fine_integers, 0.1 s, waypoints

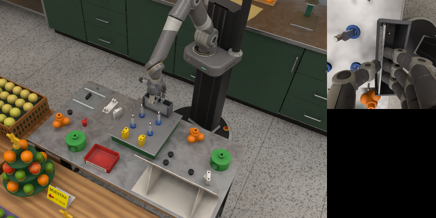R 515 29 165, -9 -2 -100, -95 -28 9, 0, tips 0 -12 175, 30 10 177, 0 9 177, -30 8 178. Base. Camera 1547 1016 1572, -52 -46 -72, -70 72 4
51540,2899,16501,24588,-18354,-963,0,0,-1217,17487,3034,966,17715,0,905,17744,-3034,830,17809,0,0,0

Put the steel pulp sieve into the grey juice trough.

51470,2901,16342,24598,-18352,-933,0,0,1012,16308,3034,-156,17226,0,-272,17205,-3034,-446,17274,-77,0,-5
